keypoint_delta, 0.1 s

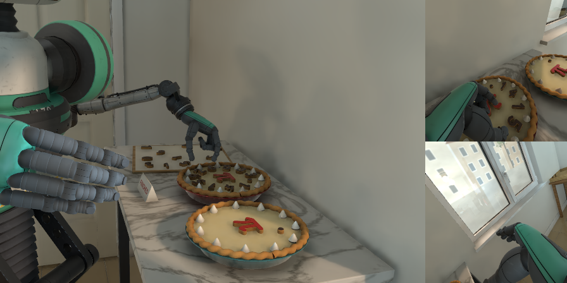R -135 145 447, 63 39 67, 75 -7 -66, 96, tips 15 -12 123, 21 106 124, 4 106 125, -13 107 122, -28 104 102. L -15 363 1159, 0 88 -47, -100 -1 -2, 29, tips 15 -17 125, 15 -77 125, 6 -44 74, -10 -40 66, -22 -39 59. Base. Camera 473, 1 27 96, 100 -3 0

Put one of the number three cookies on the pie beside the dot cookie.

R501500500499501500499501500 L465502554481496506471496489t500499500i500500500m500500500r500500500l500500500 B500500500
